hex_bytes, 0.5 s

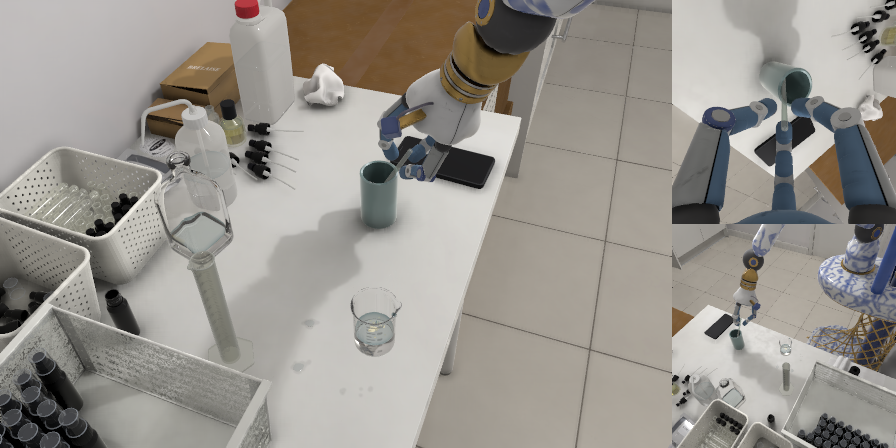R 66 502 616, -36 89 27, -8 -32 94, 18, tips 0 -17 147, 15 9 147, -15 9 147. Camera 628, -3 71 71, 100 5 0

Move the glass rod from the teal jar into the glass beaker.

801802806800800800F388008328007D37F080182E7DE801
